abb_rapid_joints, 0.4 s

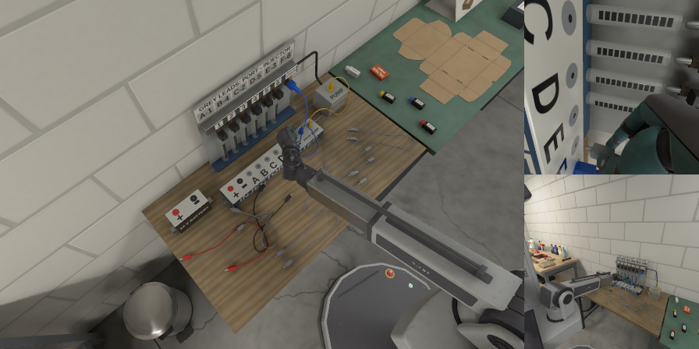R joints -16 72 209 -78 -42 30, 844 58 870, 30 -79 -54, 95 29 10, 0, tips 17 43 122, 15 67 123, 7 33 71, -8 29 64, -17 31 56. Torso joints 696. Base. Camera 305 491 1949, 38 -20 -90, -50 -87 -2
MoveAbsJ [-15.6,71.7,208.9,-77.8,-42.4,29.8], vmax, fine, tool0;
g_MoveTo 0.0;
Set_thumb [17.1,43.4,122.1];
Set_index [15.1,66.6,122.7];
Set_middle [6.6,33.2,70.8];
Set_ring [-8.0,28.9,63.9];
Set_little [-17.2,31.5,56.2];
Set_torso [695.8];
Set_base [0.0,0.0,0.0];

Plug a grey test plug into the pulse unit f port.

MoveAbsJ [-15.5,70.6,214.1,-80.0,-42.2,32.1], vmax, fine, tool0;
g_MoveTo 0.2;
Set_thumb [19.3,65.2,111.1];
Set_index [18.5,45.2,116.8];
Set_middle [6.7,32.8,69.5];
Set_ring [-8.7,29.2,62.5];
Set_little [-16.6,31.5,56.8];
